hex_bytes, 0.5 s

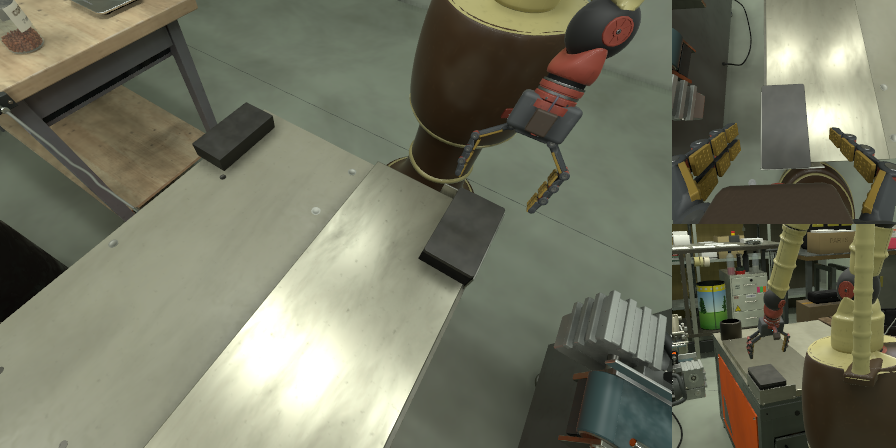R 316 475 365, -24 90 -36, -83 0 56, 132. Camera 628, 2 86 52, 100 -2 0

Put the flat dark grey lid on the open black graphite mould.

done
